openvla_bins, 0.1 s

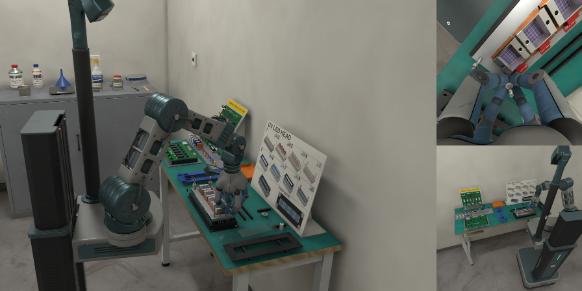R 47 223 1449, 0 89 46, 94 -16 31, 12, tips 0 -16 157, 15 0 158, 0 15 157, -15 0 158. Base. Camera 792, 3 -93 -36

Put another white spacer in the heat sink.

128 128 128 128 128 128 29 128 128 128 128 128 128 128 128 128 128 128 128 128 128 128
